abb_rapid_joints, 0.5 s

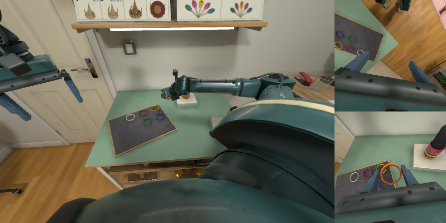R joints 57 77 -68 116 35 -59 -112, 525 -395 976, 72 -18 -67, -25 -97 0, 58. L joints 109 18 -87 80 -74 102 -115, 478 49 1150, 0 0 -100, 0 100 0, 110. Torso joints 419. Base. Head -38 43. Camera 94 -51 1352, 57 -45 -68, -62 -79 0
T_ROB_R: MoveAbsJ [56.7,76.6,-68.0,115.8,34.9,-58.7,-112.0], vmax, fine, tool0;
T_ROB_R: g_MoveTo 58.0;
T_ROB_L: MoveAbsJ [108.7,17.8,-86.5,80.1,-73.8,101.8,-115.5], vmax, fine, tool0;
T_ROB_L: g_MoveTo 110.0;
Set_torso [418.8];
Set_base [0.0,0.0,0.0];
Set_head [-38.3,43.0];

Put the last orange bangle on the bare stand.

T_ROB_R: MoveAbsJ [60.2,78.6,-63.7,98.8,44.0,-57.6,-120.2], vmax, fine, tool0;
T_ROB_R: g_MoveTo 54.1;
